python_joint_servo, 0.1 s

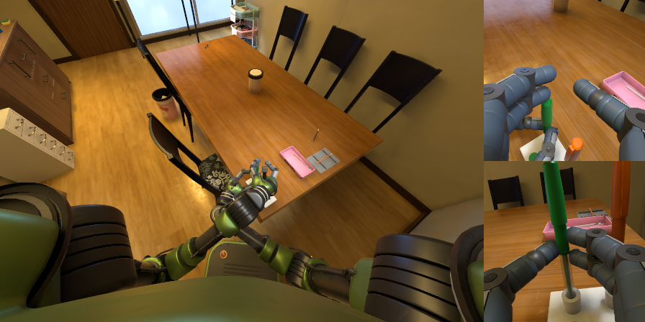R joints -62 -2 93 88 73 0, 451 -26 94, 62 -78 2, -78 -62 -4, 5, tips 0 -12 145, 12 9 146, -12 10 146. L joints -53 -14 135 -18 -46 118, 451 -47 190, 95 3 -31, 3 -100 0, 18, tips 0 17 146, 12 -16 147, -12 -20 149. Torso joints 518. Base. Camera 101 7 741, 54 5 -84, 9 -100 0
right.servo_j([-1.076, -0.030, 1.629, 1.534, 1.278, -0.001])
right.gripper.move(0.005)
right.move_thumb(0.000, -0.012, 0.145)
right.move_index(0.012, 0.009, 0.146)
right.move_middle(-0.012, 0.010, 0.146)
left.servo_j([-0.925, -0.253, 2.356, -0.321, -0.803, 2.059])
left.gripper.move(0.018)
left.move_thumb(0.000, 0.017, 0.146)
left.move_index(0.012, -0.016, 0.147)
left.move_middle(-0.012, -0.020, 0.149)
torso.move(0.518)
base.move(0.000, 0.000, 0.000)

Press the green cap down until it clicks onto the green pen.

right.servo_j([-1.076, -0.030, 1.628, 1.534, 1.278, 0.001])
right.gripper.move(0.000)
right.move_thumb(0.000, 0.002, 0.139)
right.move_index(0.012, -0.003, 0.141)
right.move_middle(-0.012, -0.003, 0.140)
left.servo_j([-0.925, -0.251, 2.361, -0.321, -0.808, 2.059])
left.gripper.move(0.016)
left.move_middle(-0.012, -0.016, 0.147)
